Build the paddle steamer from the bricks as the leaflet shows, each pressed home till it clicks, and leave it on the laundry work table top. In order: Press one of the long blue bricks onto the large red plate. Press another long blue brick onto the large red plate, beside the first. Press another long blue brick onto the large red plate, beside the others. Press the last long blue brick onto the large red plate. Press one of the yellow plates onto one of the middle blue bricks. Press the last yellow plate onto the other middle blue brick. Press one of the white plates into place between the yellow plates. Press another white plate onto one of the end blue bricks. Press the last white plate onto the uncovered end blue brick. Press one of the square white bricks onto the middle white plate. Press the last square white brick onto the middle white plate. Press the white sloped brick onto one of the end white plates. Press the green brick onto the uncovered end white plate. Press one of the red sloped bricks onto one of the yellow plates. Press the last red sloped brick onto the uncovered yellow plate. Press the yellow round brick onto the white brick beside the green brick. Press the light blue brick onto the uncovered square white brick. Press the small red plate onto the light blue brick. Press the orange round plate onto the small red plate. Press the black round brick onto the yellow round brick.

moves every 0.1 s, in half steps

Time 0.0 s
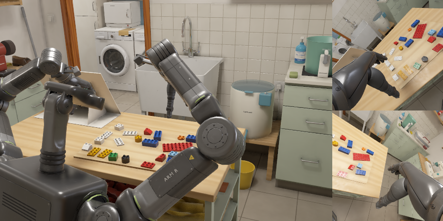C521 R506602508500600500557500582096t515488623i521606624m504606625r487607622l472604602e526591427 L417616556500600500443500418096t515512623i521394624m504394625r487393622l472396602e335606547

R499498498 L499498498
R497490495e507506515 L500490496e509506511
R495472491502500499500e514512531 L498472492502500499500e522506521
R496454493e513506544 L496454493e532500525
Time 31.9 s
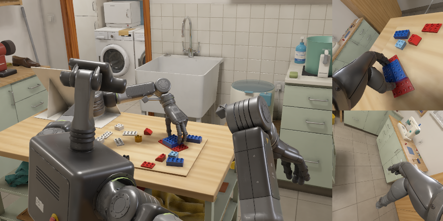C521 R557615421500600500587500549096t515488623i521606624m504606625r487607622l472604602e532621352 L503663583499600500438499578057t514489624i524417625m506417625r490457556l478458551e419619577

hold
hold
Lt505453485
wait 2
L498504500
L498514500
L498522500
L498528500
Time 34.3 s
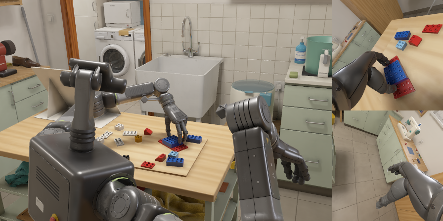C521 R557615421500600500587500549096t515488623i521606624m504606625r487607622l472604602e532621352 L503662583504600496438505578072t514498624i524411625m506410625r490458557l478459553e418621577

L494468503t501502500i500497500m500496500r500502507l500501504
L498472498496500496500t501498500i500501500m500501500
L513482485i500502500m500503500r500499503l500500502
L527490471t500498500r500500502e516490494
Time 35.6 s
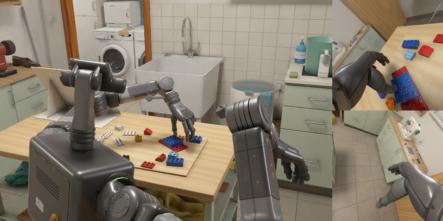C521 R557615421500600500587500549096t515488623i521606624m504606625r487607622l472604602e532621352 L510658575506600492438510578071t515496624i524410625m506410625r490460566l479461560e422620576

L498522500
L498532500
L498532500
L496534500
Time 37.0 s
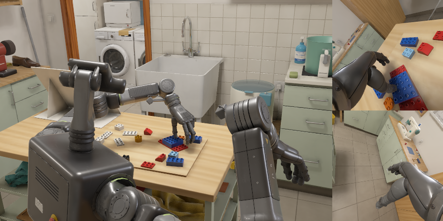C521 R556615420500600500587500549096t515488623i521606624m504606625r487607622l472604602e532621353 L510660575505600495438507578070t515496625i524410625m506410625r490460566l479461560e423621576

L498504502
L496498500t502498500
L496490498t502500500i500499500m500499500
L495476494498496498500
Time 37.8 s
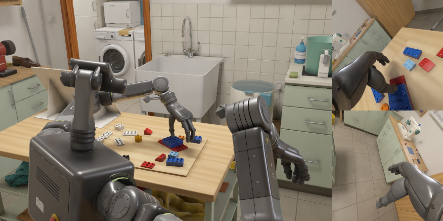C521 R556615421500600500587500549096t515488623i521606624m504606625r487607622l472604602e532622352 L508654565505600496424506565072t515497624i524410625m506409625r490460566l479461560e415618577

L473496396505442506500e438460500
L473500396503442506500e457454494
L477506408501448506500
L483514429498460504500
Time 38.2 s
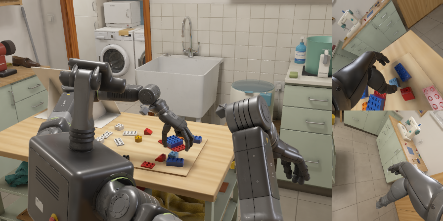C521 R556615420500600500587500549096t515488623i521606624m504606625r487607622l472604602e532621352 L503655545501600500405501530072t515497624i524410625m506409625r490460566l479461560e405608577

L487528447498472502500
L491526473500484502500
L495518490500492502500
L498510498
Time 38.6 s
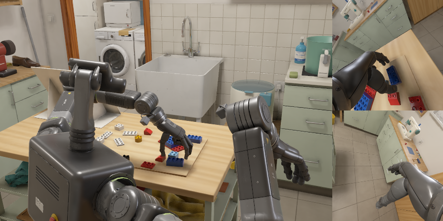C521 R557615420500600500587500549096t515488623i521606624m504606625r487607622l472604602e532621352 L502660540500600501402500520072t515497624i524410625m506409625r490460566l479461560e406606576

L498504500498498500500
hold
hold
hold
L496510500
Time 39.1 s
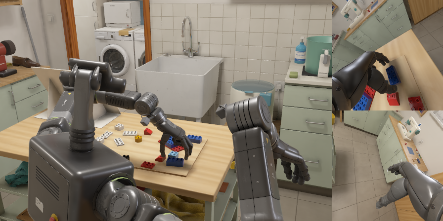C521 R557615421500600500587500549096t515488623i521606624m504606625r487607622l472604602e532621352 L502660540500600500402500519072t515497624i524410625m506409625r490460566l479461560e406607576

L496522500502502500500
L496526500
L498520500t500496500i500503500m500503500
Lt500494500i500505500m500505500
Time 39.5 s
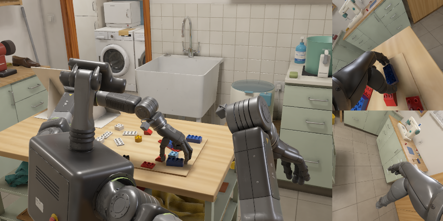C521 R557615421500600500587500549096t515488623i521606624m504606625r487607622l472604602e532621352 L501665540500600501402500520071t515496624i524410625m506410625r490460566l479461560e406609577

Lt500494500i500505500m500505500
L498498498t500494500i500505500m500505500
Lt500495500i500505500m500505500
Lt500499500i500501500m501500500
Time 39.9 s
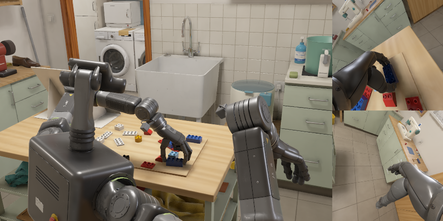C521 R557615420500600500587500549096t515488623i521606624m504606625r487607622l472604602e532621352 L501666539500600501402500520061t515491624i524416625m506416625r490460566l479461560e407609577

Lt501481499i499508500m500507499r500499499l500500499
Lt503463493i499516498m500516497r500500497l500500497
Lt504452486i498524496m499523494l501500497
Lt504454486r500500497
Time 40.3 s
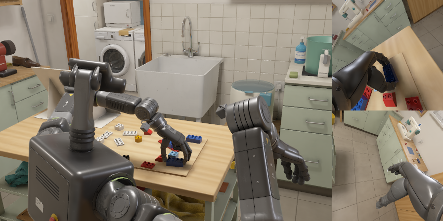C521 R557615421500600500587500549096t515488623i521606624m504606625r487607622l472604602e532621352 L501666539500600501402500520057t515488624i524416625m506416625r490460563l479461557e407609577

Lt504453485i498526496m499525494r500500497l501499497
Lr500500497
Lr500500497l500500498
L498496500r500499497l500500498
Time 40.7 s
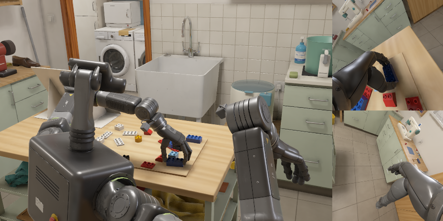C521 R557615420500600500587500549096t515488623i521606624m504606625r487607622l472604602e532621352 L501666539500600501402500520057t515488625i524416625m506416625r490460560l479460554e407609577

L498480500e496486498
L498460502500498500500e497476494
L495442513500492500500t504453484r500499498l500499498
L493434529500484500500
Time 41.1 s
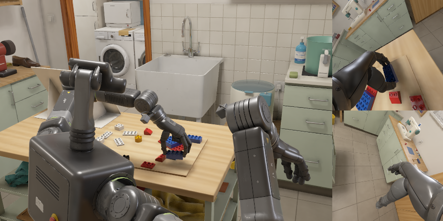C521 R557615421500600500587500549096t515488623i521606624m504606625r487607622l472604602e532621352 L501658540500600501402500518057t515488625i524416625m506416625r490459558l479460552e405605576

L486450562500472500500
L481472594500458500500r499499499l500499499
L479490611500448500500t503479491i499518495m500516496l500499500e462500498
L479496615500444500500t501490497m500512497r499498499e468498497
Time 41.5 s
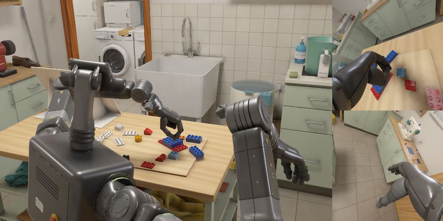C521 R556615421500600500587500549096t515488623i521606624m504606625r487607622l472604602e532621352 L498651561500600500401500484000t518445613i523439623m506446619r490458556l478458551e398604575

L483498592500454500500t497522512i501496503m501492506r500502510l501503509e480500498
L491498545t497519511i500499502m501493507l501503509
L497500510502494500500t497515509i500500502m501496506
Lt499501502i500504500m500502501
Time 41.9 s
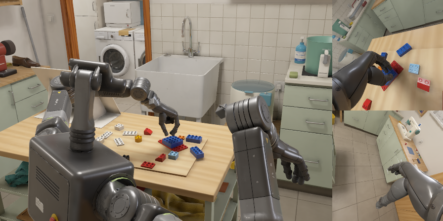C521 R556615421500600500587500549096t515488623i521606624m504606625r487607622l472604602e532622353 L496651570500600500405500469008t515463625i523439626m507441626r490460566l479461560e395604575

L498498498t500495500i500505500m500505500
L498498500500500500500t500495500i500505500m500506500
L502498500500496500500t500507500i500498500m500497500
L512498495500486500500t500514500i500491500m500489500
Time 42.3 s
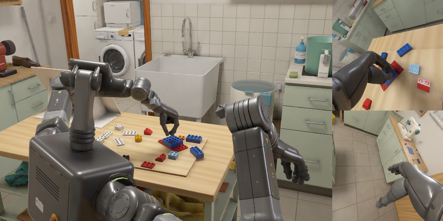C521 R556615421500600500587500549096t515488623i521606624m504606625r487607622l472604602e532621353 L497651570500600500405500468001t515460625i523443625m507444626r490460566l479461560e395604575

L521498490500474500500t500519500i500485500m500484500
L529498487500462500500t500519500i500483500m500483500
L535498484500450500500t500518500i500482500m500483500
L538498482500440500500t500518500i500483500m500483500e579464484
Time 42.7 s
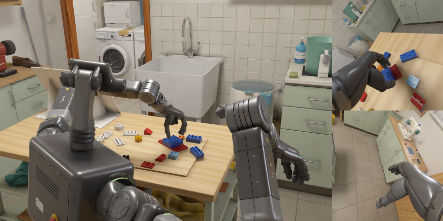C521 R556615421500600500587500549096t515488623i521606624m504606625r487607622l472604602e532621353 L504651567499600500421499439051t515486625i523420626m507420626r490460566l479461560e405600574

L538498482500434498500t500514500i500487500m500486500e590460475
L539498484502432498500
L537498484502432500500i500497500
L534500482500432500500
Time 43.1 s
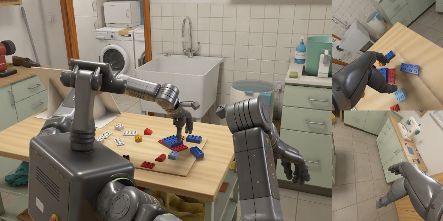C521 R557615420500600500587500549096t515488623i521606624m504606625r487607622l472604602e532622353 L511651564500600500454500411072t515497625i523410626m507409626r490460566l479461560e425593568

L534502482500432500500e598486454
L537506484500432500500e595494450
L535508484500434500500e589506451
L531516487500440500500e584518453
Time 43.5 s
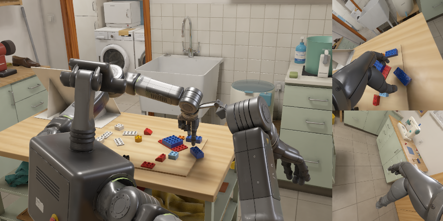C521 R557615420500600500587500549096t515488623i521606624m504606625r487607622l472604602e532621352 L519653561500600500503500400073t515497625i524410626m507409626r490460566l479461560e445592558

L525520489500448500500e568524461
L515524492502458500500e551526471
L508524495500470500500e536522480
L502522500500484498500e519514490
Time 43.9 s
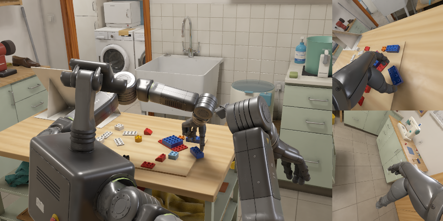C521 R557615421500600500587500549096t515488623i521606624m504606625r487607622l472604602e532621353 L524658559500600500534500406073t515497625i524410626m507409626r490460566l479461560e456597552

L498516500
L496508500500500500500
hold
hold
hold
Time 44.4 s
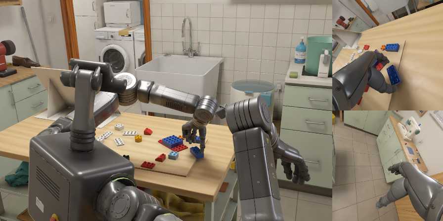C521 R557615420500600500587500549096t515488623i521606624m504606625r487607622l472604602e532621353 L524660559500600500536500407073t515497625i524410626m507409626r490460566l479461560e457598552

hold
L496510500
L496522498
L496524498
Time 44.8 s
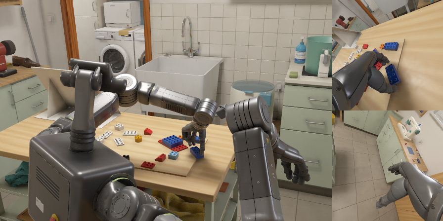C521 R557615420500600500587500549096t515488623i521606624m504606625r487607622l472604602e532621353 L524664559500600500536500407073t515497625i524410626m507409626r490460566l479461560e457599552

L498518500t500499500i500502500m500503500
L498510500t500496500i500504500m500505500
L498502500
Lt500496500i500504500m500505500
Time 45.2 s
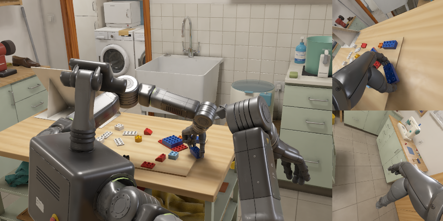C521 R557615421500600500587500549096t515488623i521606624m504606625r487607622l472604602e532621353 L524666559500600500536500407066t515494625i523413626m507413626r490460566l479461560e458601552

Lt500497500i500504500m500505500
Lt500497500i500504500m500505500
Lt500501500i500504500m500501500
Li500499500
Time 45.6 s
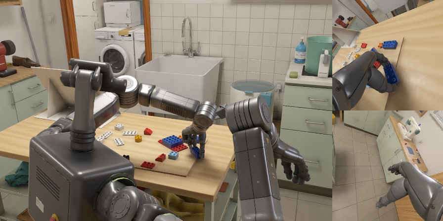C521 R557615421500600500587500549096t515488623i521606624m504606625r487607622l472604602e532621353 L524666559500600500536500407062t515494625i524417626m507417626r490460566l479461560e458601552

Lt501482499i500507499m499508498r500500499l500499499
Lt502463494i499515498m499517496r500500497l501500497
Lt503452487i498523496m499524493l501500497
Lt503454487i498523496r500500497l501500497
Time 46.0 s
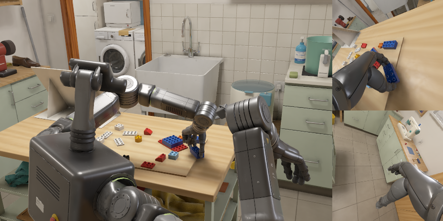C521 R557615421500600500587500549096t515488623i521606624m504606625r487607622l472604602e532621353 L524666559500600500536500407057t515490625i523418625m506418625r490460563l479461557e458601552

Lt504453486i498526495m500526492r500500497l501500497
hold
Lr500500497l500500498
L498494500
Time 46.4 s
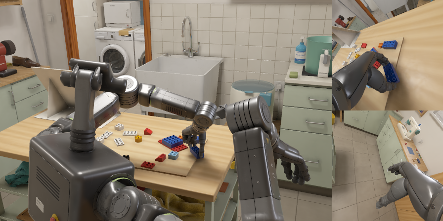C521 R557615421500600500587500549096t515488623i521606624m504606625r487607622l472604602e532621353 L524666559500600500536500407057t515490625i524418625m507418625r490460560l479461554e458601552

L498478500r500499497l500499498
L496458500500502500500
L489438509500510500500
L478430518500522498500r500499499l500499499
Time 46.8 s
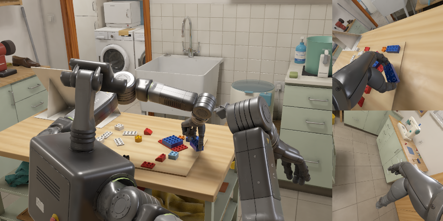C521 R557615420500600500587500549096t515488623i521606624m504606625r487607622l472604602e532621353 L523656560500600500531500405057t515490625i524418625m507418625r490459558l479460552e455597553

L462450538500540498500e431464537
L447478554500554500500e405476554
L442494558500562500500r500499499l500499499e393492559
L445496556498564498500e385502556
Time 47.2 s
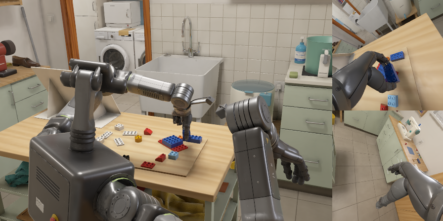C521 R556615421500600500587500549096t515488623i521606624m504606625r487607622l472604602e532621353 L514652569500600500498500400057t515490625i524418625m507418625r490458557l478459551e436592563

L449496553498564498500
L451498549500562498500
L449498549500562500500
L447498552500562500500
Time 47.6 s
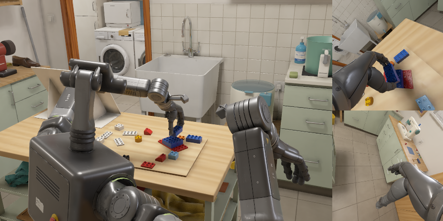C521 R557615420500600500587500549096t515488623i521606624m504606625r487607622l472604602e532622353 L502651582500600499447499415057t515490625i524418625m507418625r490458556l478458551e413597572

L449502551500556498500
L452510547498548498500e421534510
L463520536498540500500
L475528527500530500500
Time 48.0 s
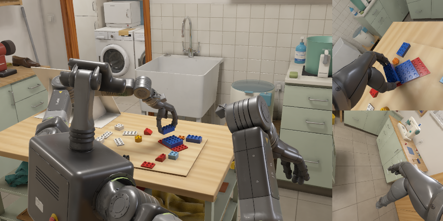C521 R556615421500600500587500549096t515488623i521606624m504606625r487607622l472604602e532621352 L494654590500600498424499435057t515490625i524418625m507418625r490458556l478458551e396604575

L487528511500518500500
L494520503
hold
hold
